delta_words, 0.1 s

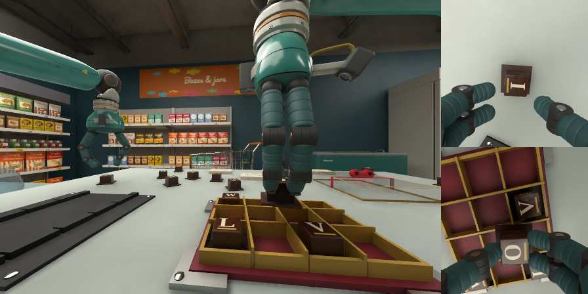R 68 32 169, -1 100 -2, -25 -2 -97, 22, tips 0 -20 145, 12 20 146, -12 20 146. L -340 43 437, 0 100 -1, 92 1 39, 35, tips 0 27 145, 12 -26 146, -12 -26 146. Base. Head 20 0. Camera 108, 0 0 100, 100 0 0

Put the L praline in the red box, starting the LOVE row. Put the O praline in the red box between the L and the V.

R left 13 down 4 near 18 ccw 8 close 15t500516494i500486495m500486495 L left 4 down 7 away 5 cw 1 open 1t500499500i500501500m500501500 B500500500
